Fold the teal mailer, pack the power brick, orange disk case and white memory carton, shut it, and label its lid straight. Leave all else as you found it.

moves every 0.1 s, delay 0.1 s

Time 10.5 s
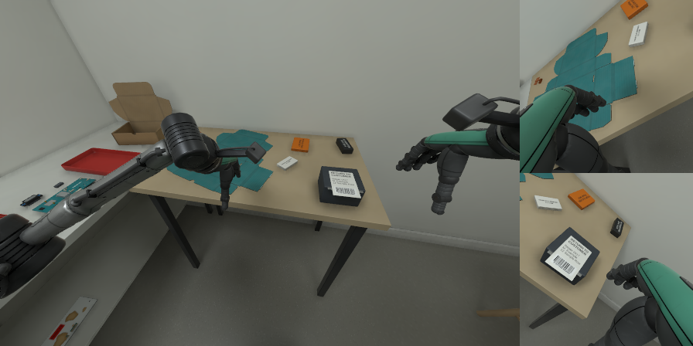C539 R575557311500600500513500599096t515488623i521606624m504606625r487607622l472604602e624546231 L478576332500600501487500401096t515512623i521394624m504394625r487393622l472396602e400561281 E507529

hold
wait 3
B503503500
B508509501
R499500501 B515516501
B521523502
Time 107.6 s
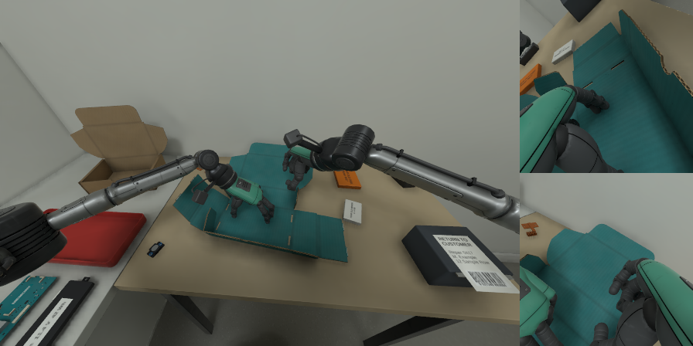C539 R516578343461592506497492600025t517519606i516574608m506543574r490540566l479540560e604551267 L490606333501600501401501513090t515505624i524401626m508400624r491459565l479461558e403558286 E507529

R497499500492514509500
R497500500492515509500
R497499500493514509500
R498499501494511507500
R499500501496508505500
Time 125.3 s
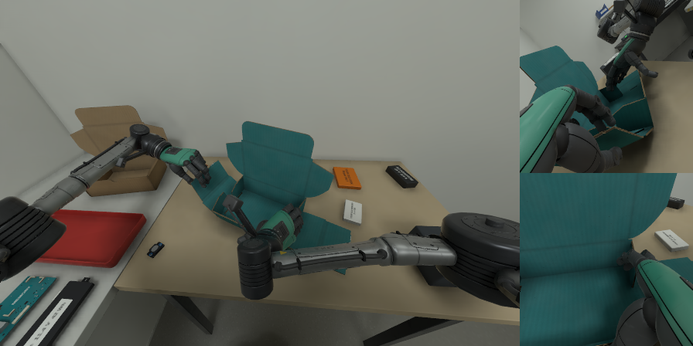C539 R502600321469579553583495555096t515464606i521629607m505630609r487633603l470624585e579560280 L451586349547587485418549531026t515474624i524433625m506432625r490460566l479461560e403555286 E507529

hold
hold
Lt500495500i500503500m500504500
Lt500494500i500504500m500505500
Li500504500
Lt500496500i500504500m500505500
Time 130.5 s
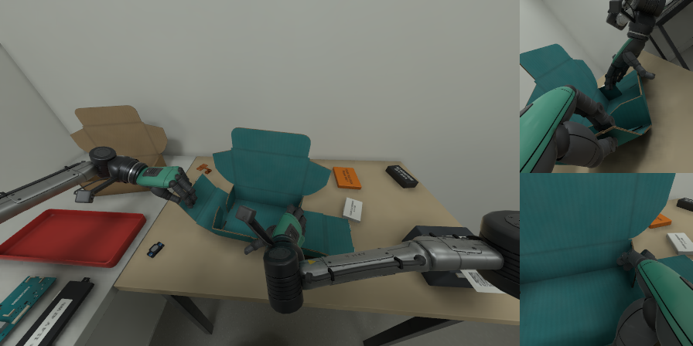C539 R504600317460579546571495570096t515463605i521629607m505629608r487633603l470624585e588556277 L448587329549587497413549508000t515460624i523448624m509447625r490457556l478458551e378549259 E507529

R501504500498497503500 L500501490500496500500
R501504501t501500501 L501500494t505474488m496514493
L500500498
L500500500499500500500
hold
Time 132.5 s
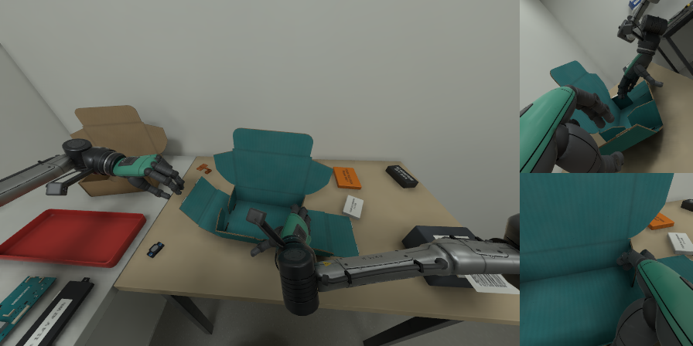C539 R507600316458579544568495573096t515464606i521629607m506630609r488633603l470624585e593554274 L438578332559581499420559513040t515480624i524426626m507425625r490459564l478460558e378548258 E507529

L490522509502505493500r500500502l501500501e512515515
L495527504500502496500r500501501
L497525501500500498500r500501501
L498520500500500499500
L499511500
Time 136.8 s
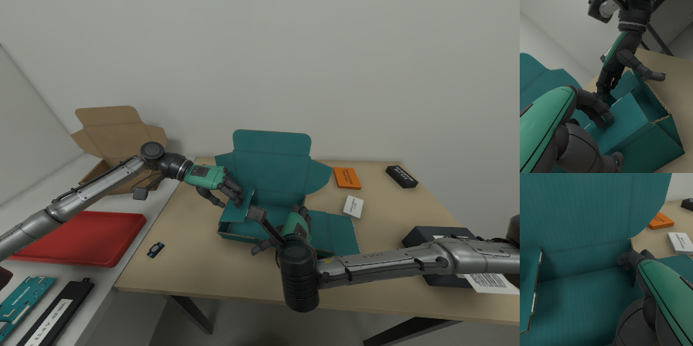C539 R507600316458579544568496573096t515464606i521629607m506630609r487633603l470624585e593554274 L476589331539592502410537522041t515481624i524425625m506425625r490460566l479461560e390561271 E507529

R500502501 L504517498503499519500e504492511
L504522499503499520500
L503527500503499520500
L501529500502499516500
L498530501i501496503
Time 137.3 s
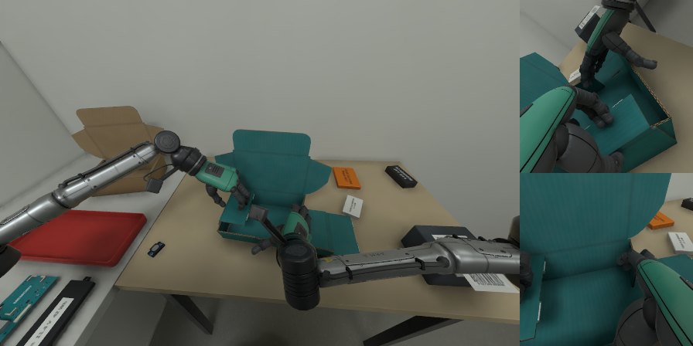C539 R507600317457579544568497573096t515464606i521629607m506630608r487633603l470624585e594554275 L478589331511599509402509520039t515481624i523429623m506425625r490460566l479461560e392556278 E507529

R499502504499500500500m474516483 L499502504499500499500t500499500i501493504
Li501491505m500498501
R500501503r515467512 Li501491503
Li500494501
hold
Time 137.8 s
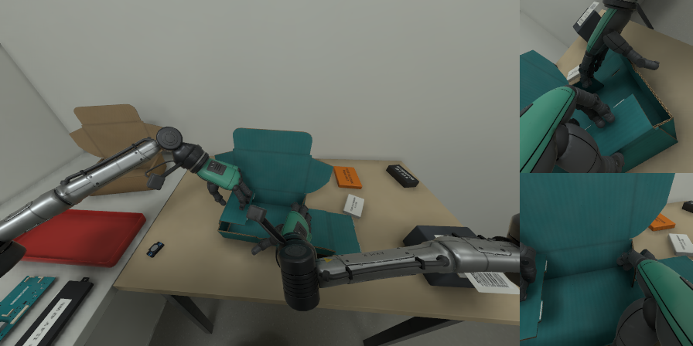C539 R507599316459580543568495573096t515464606i521629607m506630608r487633603l470624585e594554274 L478588330510599508402509520042t515481624i524425627m506425626r490460566l479461560e393556277 E507529

L500503500
L499502500i500497500
L499500500
Li500499499
Li500500499
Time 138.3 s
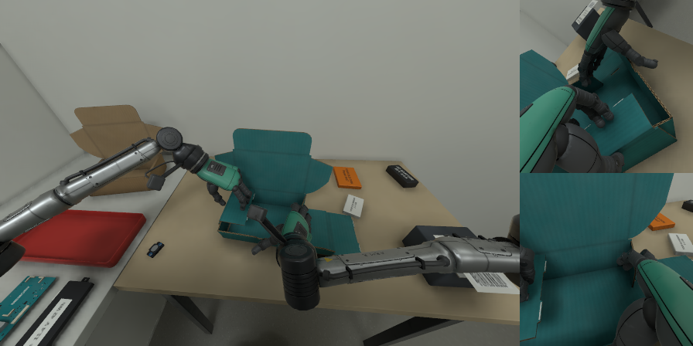C539 R507599317458580543568496573096t515464606i521629607m506630608r487633603l470624585e594554274 L478589331509599508402507520043t515481624i524422627m506425626r490460566l479461560e393556277 E507529

Rm474516483 Li500501499
Li500502499
hold
Li500502500
Li500503500
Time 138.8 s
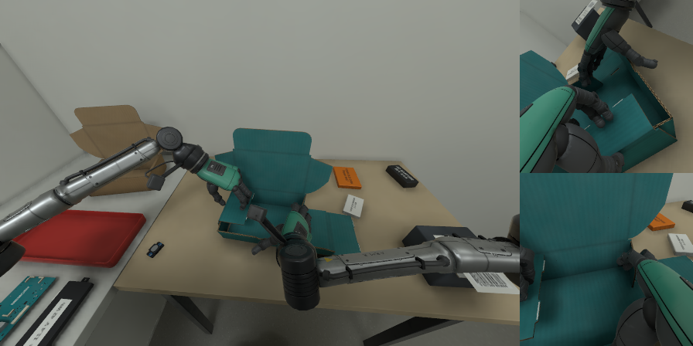C539 R507599317458580543568496573096t515464606i521629607m506630608r487633603l470624585e594554274 L478589331509599508402507520043t515481624i524423625m506425626r490460566l479461560e393556277 E507529

Rm474517483
hold
Rt489506506m482514488r510477511 Li501503500
Rt488515512m485511491r510481509 Li501504500
Rt490525515
Rt491524510 Li500503500
Rt493529507
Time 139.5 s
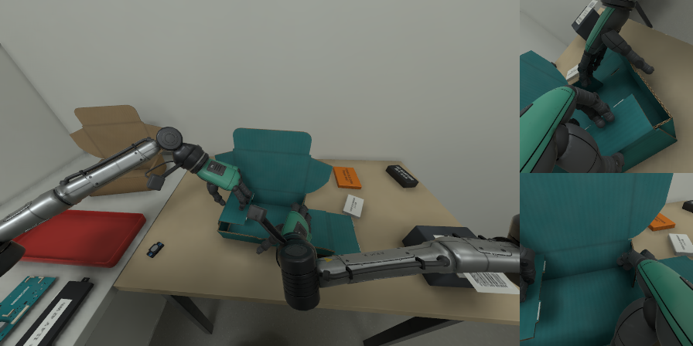C539 R507599317458580543568496574096t503481619i521629607m506630608r487633603l470624585e594554274 L478589331509599508402507520042t515481624i525425625m506425626r490460566l479461560e393556277 E507529

Rt496532505m488509493 Li499502500
Rt500530503
Rt498515500
Rt497496498 Li499501499
Rt499495500r510484508
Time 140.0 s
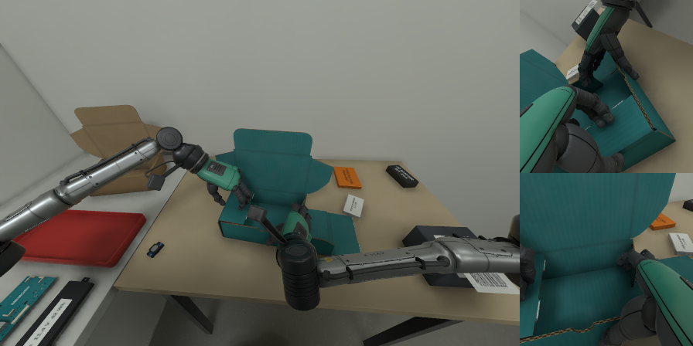C539 R507599316458580543567496574096t497511624i521629607m506630608r487633603l470624585e594554274 L478589331509599508402507520041t515482624i524426626m506425626r490460566l479461560e393556277 E507529

Lt501500500
Rt499500501m491507495 Li500499500
Rt495502499
Lt501499500
Rt498501499m490507495r509484508 Lt500499500i501499501
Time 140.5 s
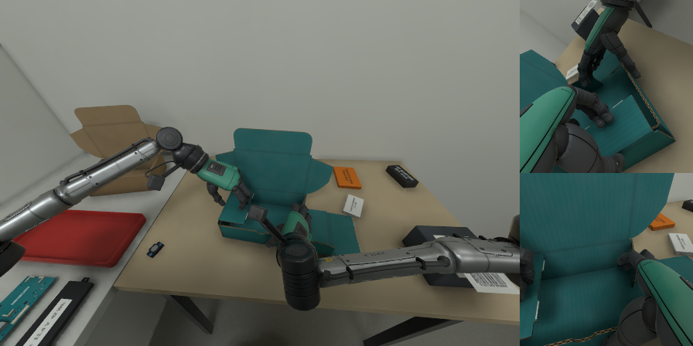C539 R507599317458580543568496573096t493508623i521629607m506630608r487633603l470624585e594554274 L478589331509599508402507520042t515482624i523426625m506425626r490460566l479461560e393556277 E507529

Rt499498500
L499500501500501499500
R500501501 L497500503500501497500
R500500501 L495501504498501493500
Rm491507496 L494503504497502486500
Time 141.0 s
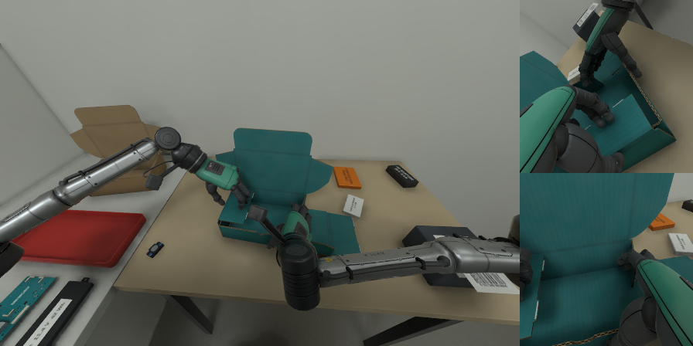C539 R507599317458580544568496573096t491506623i521629607m506630609r487633603l470624585e594554274 L477588331512599508403510521042t515481624i524425626m506425626r490460566l479461560e392556277 E507529

R500499502 L495505502496502482500
L497507501496502481500
R500500501m491507495 L501508500
L504510499501500504500
L506511498503499515500i499501499e502492507
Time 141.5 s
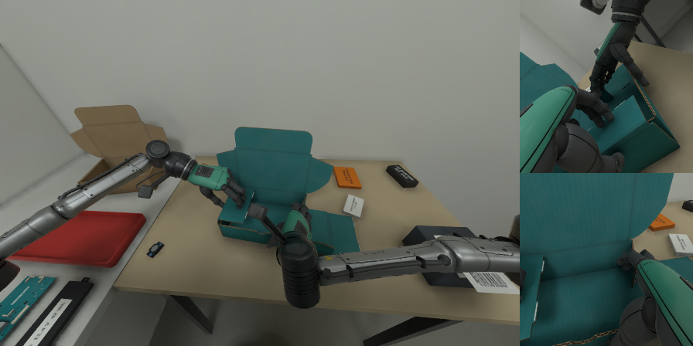C539 R507599317458580543568496573096t491505622i521629607m506629609r487632603l470624585e594554274 L477591332536593502409534522042t515481624i524424626m506425626r490460566l479461560e391561272 E507529

L506511498504498518500e504490510
L505511499504498518500e506492511
L504510500503498517500m500501500
L502507500503499513500
L501503500
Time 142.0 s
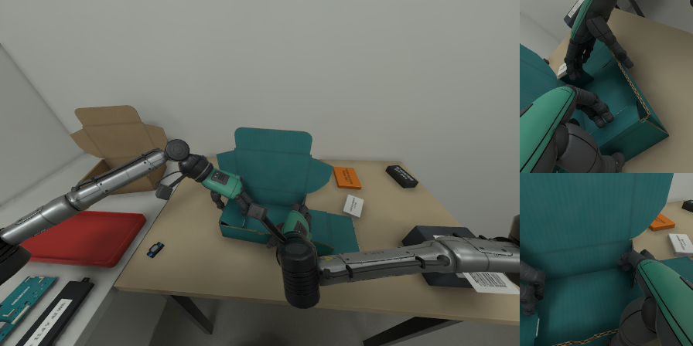C539 R507599317458580543568496573096t491505622i521629607m506629609r487632603l470624585e594554274 L478597332505599509402503520042t515481624i523425625m506425626r490460566l479461560e394558277 E507529

L500501500500500502500i500500501
hold
Lm500500499
Li501500500
Rt496495496
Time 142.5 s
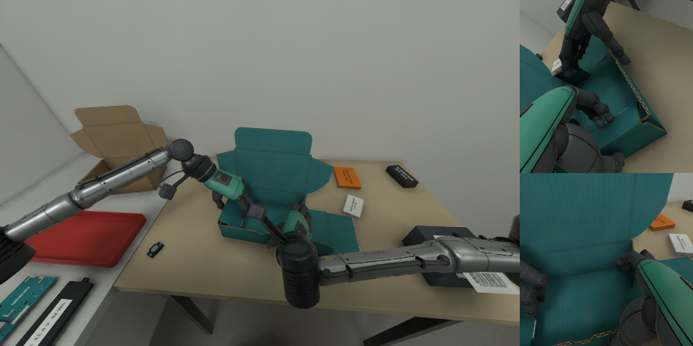C539 R507599317458580543568496573096t491505622i521629607m506629609r487632603l470624585e594554274 L478597331502600509402500520042t515481624i523425626m506425625r490460566l479461560e395557278 E507529

Rt494497496
Rt494496496 Lm500500501
Rt498492498
Rt501496500
Rt502499501
Rt502502501
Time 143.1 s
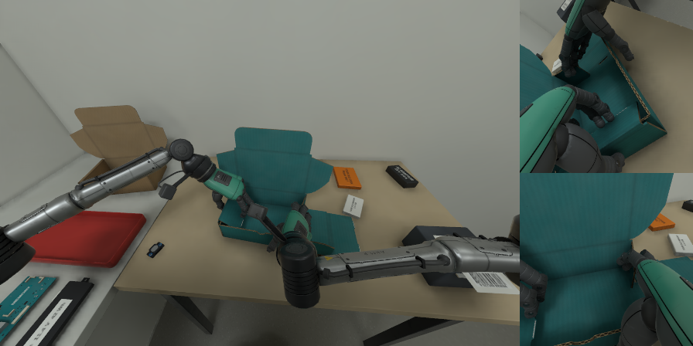C539 R507599317458580543568496573096t486497618i521629607m506629609r487632603l470624585e594554274 L478597332502600509402500520042t515481624i524425626m506425625r490460566l479461560e395557278 E507529

Rt501501501
Lt499500500
Rt500499500
Rt500501500
Rt500501500
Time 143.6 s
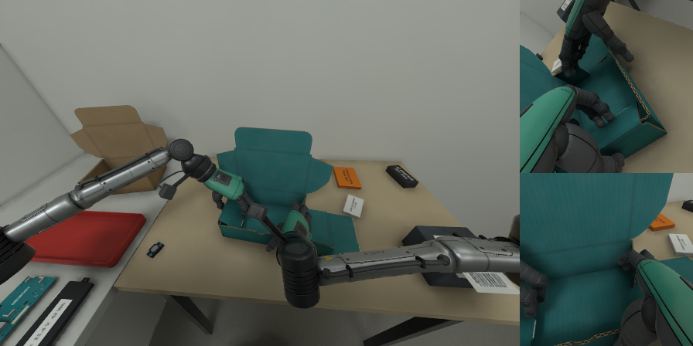C539 R507599317458580543568496573096t487498620i521629607m506629609r487632603l470624585e594554274 L478597331502600509402500520042t515482624i524425626m506425626r490460566l479461560e395557278 E507529

Rt500499500 Li499500500
L500501501t500495500
Rt500499500 L500503502501501502500
Rt501502500 L499504502501501503500t500499500
L499504502501500504500t501494499i500505499m500505499r500500499l500499499
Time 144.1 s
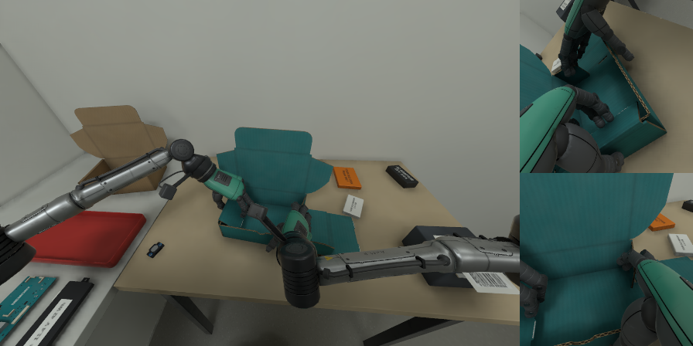C539 R507599317458580543568496573096t487498620i521629607m506629609r487632603l470624585e594554274 L478598332501600510402499521040t515480625i523425625m506425626r490460566l479461560e395558278 E507529

R500501500500501501500 L498503501i500504500m500504499r500500498l500499498
R499501501500502501500t498496498 L497503501500500502500t501494499i500505500m500505499
Rt495496498 L497503501500500500500t500495499r500500498
R498500502499503501500 L497503501500500499500i500505499m500504499l501500499
R498501502499503501500 L496503501500500497500t500496499i500505499m500504499
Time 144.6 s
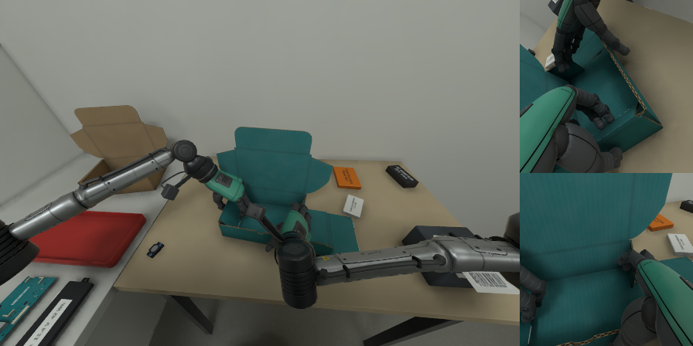C539 R507599317459579544569496572096t486496618i521629607m506629609r487632603l470624585e593554274 L477599332497599510402495521032t515474624i523428626m506428625r490460564l478460558e395557279 E507529

R498501502500503502500t499499499 L495503501499500495500t500497500
R499501501500503502500 L495502501498501493500
R499501502499503501500 L495502501498501492500t500496499i500505499m500504499
R499501502499503501500 L496502501498501491500t501494499r500500499l500500499
Rm492507495 L495502501497500489500t501492498i499505499m500504499
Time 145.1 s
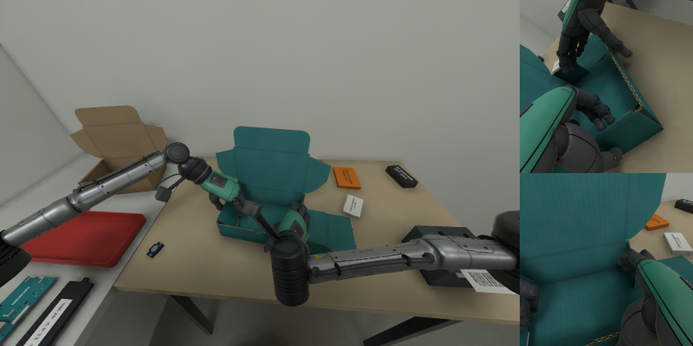C539 R506599318461579546572496569096t483495617i521629607m507628609r488632603l470624585e590555276 L475600333507599509403505522030t515474624i524429625m506430625r490459563l479460557e393559276 E507529

L495502501497500489500t501490498i499505499r500500499
Rm492508495 L495502501497501489500t501488498i499506499m500504500l500500499
Rt499500500r508486507 L497503501497501491500t501488498m500504499
Rt498499499 L498502501498500493500t501488497i499507499m500505499
Lt501486496i499508498m500507498r500500499
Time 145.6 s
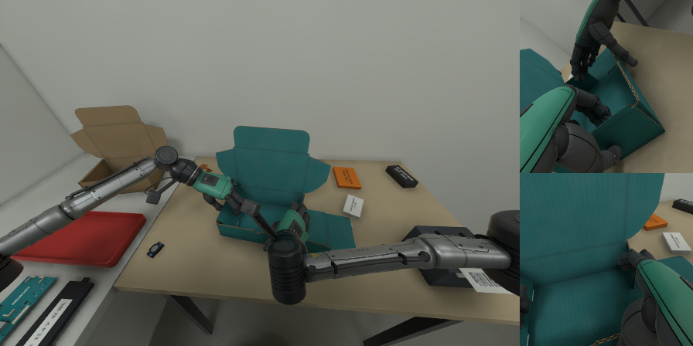C539 R506599319462579547573495568096t483495617i521629607m508628609r488632604l470624585e589555276 L474599333525597505406523524026t515472624i523431625m506432625r490458561l479460556e392561273 E507529

L500502500499500500500t501485496i499509498m499507498l500499499
L500502500499500502500t501484496i499509498m499507498
Lt502483495i499509498m499507498
L501502500500499500500t502482495i499510498m500508498
Lt502481494i499510497m500509497r500501499l501500499
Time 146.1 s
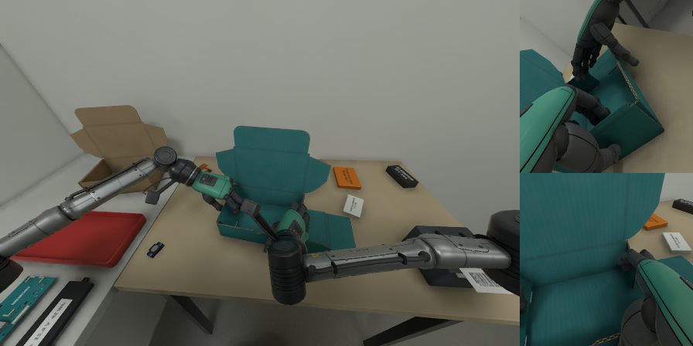C539 R506599319462579547573495568096t481493616i521629607m508628609r488631604l470624585e589555276 L474599333525597505406524524021t515470624i523434625m506434625r490458560l478459555e392561273 E507529

Lt502480493i499510497
Lt502479493i499510497m500509497r500500499
Lt502478492i499511497
L501501500t502477492m499509496r500500499l500500499
Lt503476491i499511496m499510495
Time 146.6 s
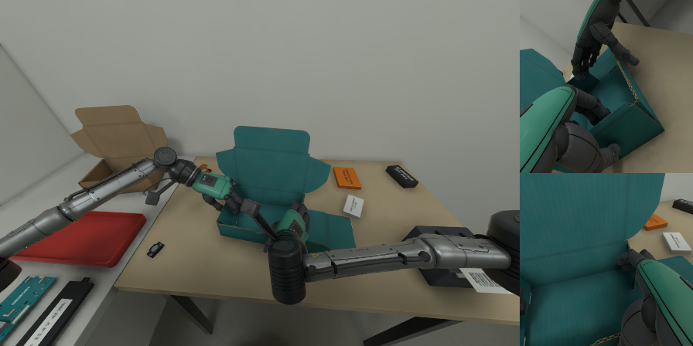C539 R506599319462579547573495568096t481494616i521629607m508628609r488631604l470624585e590555276 L474599333525597505405523523019t515469623i523435625m507436625r490458559l479459554e392561273 E507529

hold
Lt503474490i499512495m500511495r500500499
Li498513496
L500501500500500503500t503475491i498512497m499510496r500500498l500499499
L498502501501501507500t502482494i499509498m499507497
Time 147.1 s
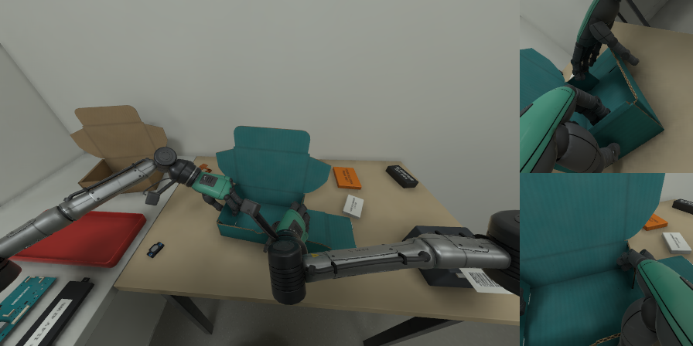C539 R506599319462579547573495568096t481493616i521629607m508628609r488631604l470624585e590555276 L474600333525597505405523523018t515469623i523436624m507436624r490457558l479460553e391561273 E507529

L498505501501500508500t501487496i500507498m499505498r500500498l500499498
Rm492509495r507485507 L499508501501500506500t501492498i500505498m500504499
L500510500500500505500t501495499i499504499m500502499
L500513500500499504500t500497499i499503499
L500515500t500497500i500502500m500501500
